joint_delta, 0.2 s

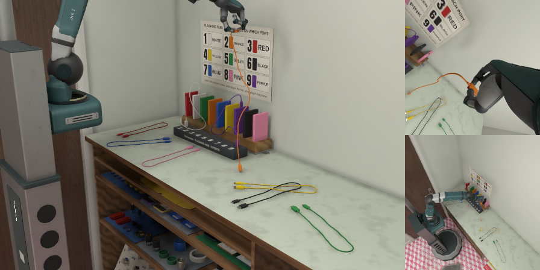R joints 27 9 93 35 -28, 575 -259 518, 1 -32 -95, 100 -8 4, 5, tips 18 33 106, 18 60 108, 6 45 63. Torso joints 741. Base. Camera -550 -1573 732, 56 76 -32, 80 -60 -1

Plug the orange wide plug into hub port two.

R458481546480537495t501506498i501494497m500500500 B500500500
